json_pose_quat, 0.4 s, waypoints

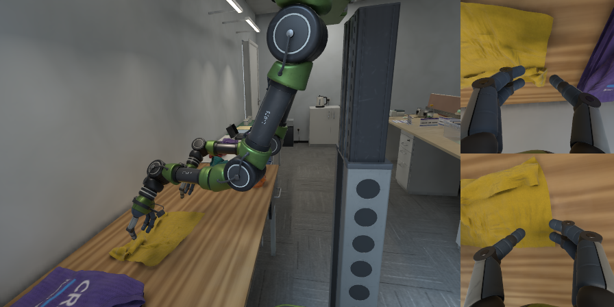R 605 -164 906, 29 7 -95, -5 -100 -9, 38, tips 0 -28 145, 12 27 146, -12 27 147. L 641 166 900, 29 -1 -96, 20 98 5, 39, tips 0 29 146, 12 -27 147, -12 -27 147. Base. Camera 86 885 1411, 25 -93 -27, -97 -24 -6
{"right": {"position": [0.605, -0.164, 0.906], "rotation": [0.040, -0.988, 0.030, -0.147], "gripper": 0.038, "thumb": [0.000, -0.028, 0.145], "index": [0.012, 0.027, 0.146], "middle": [-0.012, 0.027, 0.147]}, "left": {"position": [0.641, 0.166, 0.900], "rotation": [0.147, 0.102, 0.984, 0.009], "gripper": 0.039, "thumb": [0.000, 0.029, 0.146], "index": [0.012, -0.027, 0.147], "middle": [-0.012, -0.027, 0.147]}, "base": [0.000, 0.000, 0.000]}

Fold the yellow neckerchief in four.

{"right": {"position": [0.542, -0.162, 0.837], "rotation": [0.001, -1.000, 0.014, -0.019], "gripper": 0.039, "thumb": [0.000, -0.029, 0.146], "middle": [-0.012, 0.027, 0.146]}, "left": {"position": [0.589, 0.173, 0.837], "rotation": [0.018, 0.095, 0.995, 0.002], "index": [0.012, -0.027, 0.146], "middle": [-0.012, -0.028, 0.147]}}
